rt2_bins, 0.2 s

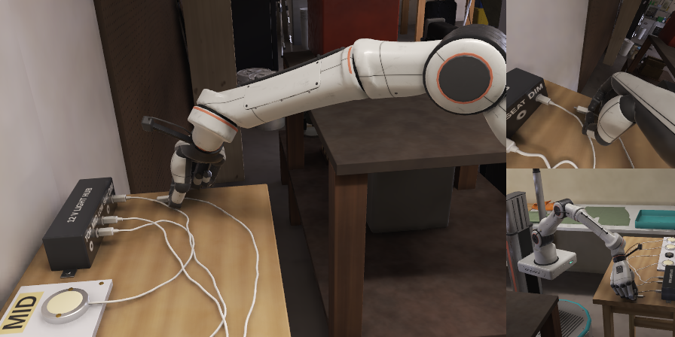R 853 -258 -2, 36 12 -93, 31 -95 -1, 0, tips 24 52 155, 26 78 157, 9 62 99, -14 57 88, -30 56 80. Camera 430 604 503, 24 -87 -42, -97 -24 -6

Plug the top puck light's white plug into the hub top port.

0 128 128 130 128 128 128 255 128 128 128 128 128 128 128 128 126 128 128 126 128 128 127
